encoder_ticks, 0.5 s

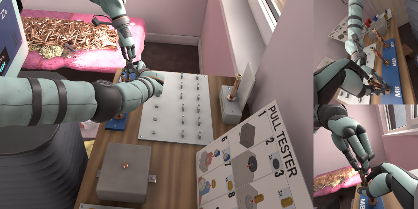R joints 76 -5 -97 41 -16 46 131, 354 260 59, -76 46 -45, 52 86 0, 0, tips 13 30 105, 14 47 105, 5 37 62. L joints 12 76 -21 128 -117 60 149, 363 256 109, 0 0 -100, -54 84 0, 8, tips 13 -24 104, 13 -54 105, 5 -36 62. Torso joints 263. Base. Camera 387 -512 668, 8 68 -72, 100 -8 4
2915,1992,941,2517,1865,2576,3533,0,13,30,105,14,47,105,5,37,62,2189,2910,1811,3505,714,2731,3741,8,13,-24,104,13,-54,105,5,-36,62,263,0,0,2048

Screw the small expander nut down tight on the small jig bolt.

2915,1992,941,2518,1865,2576,3534,0,13,31,104,14,48,105,5,37,63,2187,2909,1811,3511,700,2731,3757,1,13,-28,104,14,-48,105,5,-37,62,263,0,0,2048
